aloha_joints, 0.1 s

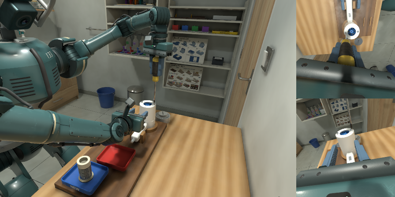R joints 99 13 -126 93 -117 -28 30, 439 158 153, -1 99 -17, 100 1 -1, 46. L joints 128 47 -110 90 116 -99 114, 466 260 299, -1 0 -100, -95 30 1, 29. Torso joints 364. Base. Camera 691 -402 508, -32 84 -43, 93 37 3
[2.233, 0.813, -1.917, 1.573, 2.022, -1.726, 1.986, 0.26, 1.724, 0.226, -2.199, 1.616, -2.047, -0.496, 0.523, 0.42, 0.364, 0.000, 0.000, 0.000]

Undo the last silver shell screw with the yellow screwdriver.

[2.188, 0.818, -1.854, 1.570, 1.991, -1.757, 1.470, 0.16, 1.723, 0.226, -2.199, 1.615, -2.047, -0.497, 0.523, 0.42, 0.364, 0.000, 0.000, 0.000]
